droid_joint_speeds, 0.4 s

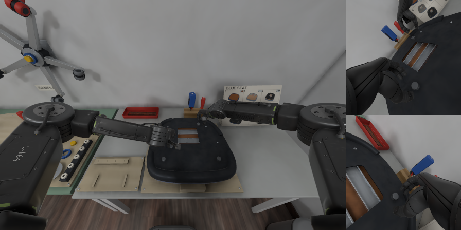R joints 94 38 -118 83 68 -33 44, 639 -177 938, 2 1 -100, 95 31 2, 37, tips 13 14 105, 20 64 106, 5 64 105, -9 34 55, -18 32 51. L joints 90 27 -111 115 39 -63 88, 486 11 939, 3 -1 -100, -95 31 -3, 38, tips 13 -14 104, 20 -64 105, 5 -65 105, -8 -34 56, -18 -33 50. Torso joints 766. Base. Head 0 42. Camera 139 -1 1443, 74 0 -67, 0 -100 0

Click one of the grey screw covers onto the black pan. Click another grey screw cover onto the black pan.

[-0.02, -0.12, -0.02, -0.21, 0.20, 0.04, -0.17, 0.54, 0.000, 0.000, 0.000, 0.000, 0.000, 0.000, 0.000, 0.000, 0.000, 0.000, 0.000, 0.000, 0.000, 0.000, 0.000, 0.03, -0.04, -0.03, -0.05, 0.01, 0.02, 0.03, 0.53, 0.000, 0.000, 0.000, 0.000, 0.000, 0.000, 0.000, 0.000, 0.000, 0.000, 0.000, 0.000, 0.000, 0.000, 0.000, 0.003, 0.000, 0.000, 0.000, 0.00, 0.00]
